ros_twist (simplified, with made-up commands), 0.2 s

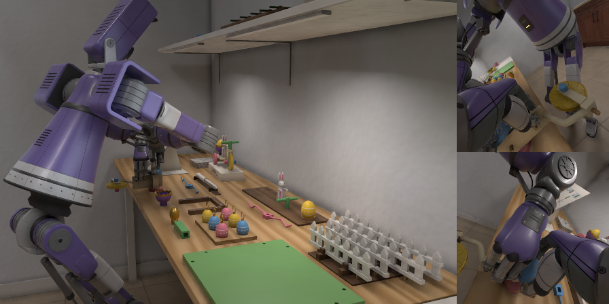R 402 153 91, 0 0 -100, 72 69 0, 54, tips 15 12 124, 24 81 125, 7 81 125, -10 43 56. L 343 193 60, -15 -10 -98, 55 82 -17, 2, tips 16 -39 124, 21 -58 127, 4 -55 125, -12 -52 121. Base. Camera -693 -1308 476, 72 68 -17, 69 -73 0

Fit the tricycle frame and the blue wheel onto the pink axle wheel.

right_twist: {linear: {x: 0.000, y: 0.000, z: -0.005}, angular: {x: 0.00, y: 0.00, z: 0.00}}
right_gripper: {position: 0.039}
right_thumb: {thumb_x: -0.002, thumb_y: -0.010, thumb_z: 0.003}
right_index: {index_x: 0.000, index_y: 0.000, index_z: 0.000}
right_middle: {middle_x: 0.004, middle_y: 0.005, middle_z: 0.002}
right_ring: {ring_x: 0.000, ring_y: 0.000, ring_z: 0.000}
left_twist: {linear: {x: 0.000, y: 0.000, z: 0.000}, angular: {x: 0.00, y: 0.00, z: 0.00}}
left_gripper: {position: 0.000}
left_thumb: {thumb_x: 0.000, thumb_y: 0.000, thumb_z: 0.000}
left_index: {index_x: 0.000, index_y: 0.000, index_z: 0.000}
left_middle: {middle_x: 0.000, middle_y: 0.000, middle_z: 0.000}
left_ring: {ring_x: 0.000, ring_y: 0.000, ring_z: 0.000}
cmd_vel: {linear: {x: 0.000, y: 0.000}, angular: {z: 0.00}}
